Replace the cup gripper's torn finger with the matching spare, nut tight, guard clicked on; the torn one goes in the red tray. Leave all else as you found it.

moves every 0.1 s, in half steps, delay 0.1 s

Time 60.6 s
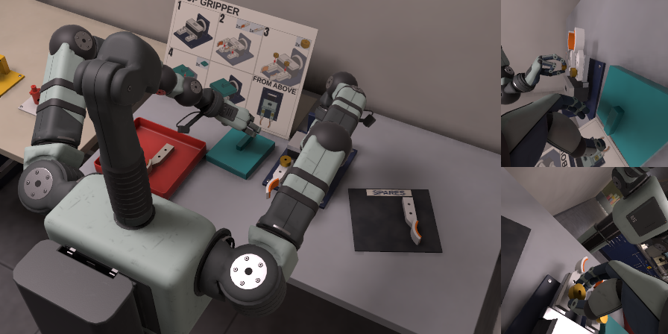C547 R539770502500600500436500423020t513521604i520554605m505553605r491536547e536704454 L495773537527582550412500548047t513491604i520431605m506431605r491466555e410687507

hold
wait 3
R498498494
hold
hold
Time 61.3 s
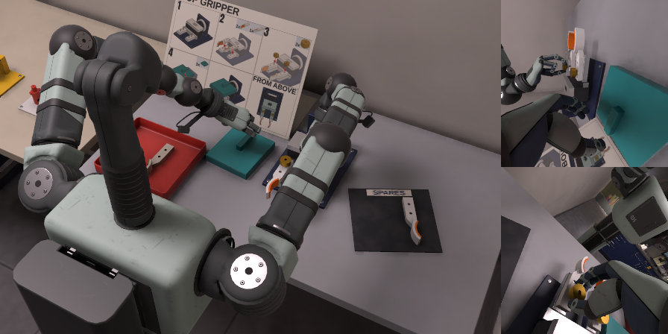C547 R538770502500600500436499423020t513521604i520554605m505553605r491536547e536704454 L495773537527582550412500548047t513491604i520431605m506431605r491466555e410687507

hold
R499500496
R499504496498500501500
R499508496
R499508496
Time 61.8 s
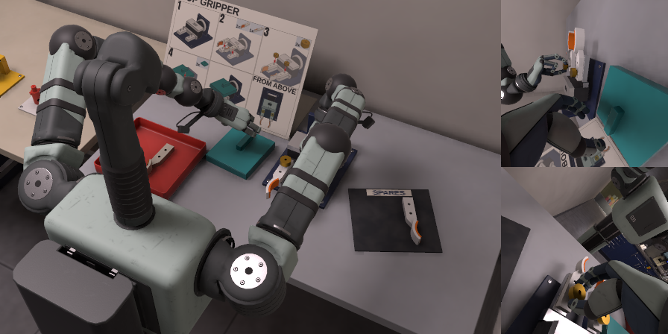C547 R538771502499600499436498423020t513521604i520554605m505553605r491536547e536705454 L495773537527582550412500548047t513491604i520431605m506431605r491466555e410687507

R499506496
R499504496502506499500
R499502496502532499500
R499502496500558500500
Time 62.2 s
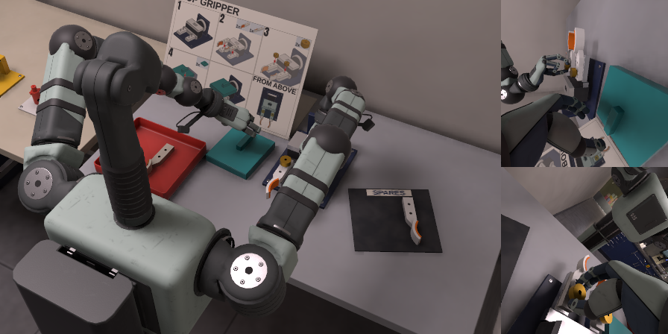C547 R538772502500600499433499426020t513521604i520554605m505553605r491536547e536706454 L495773537527582550412500548047t513491604i520431605m506431605r491466555e410687507

R501502494498572501500
R499502496500576500500
R499502496499576498500
R498502494499574498500
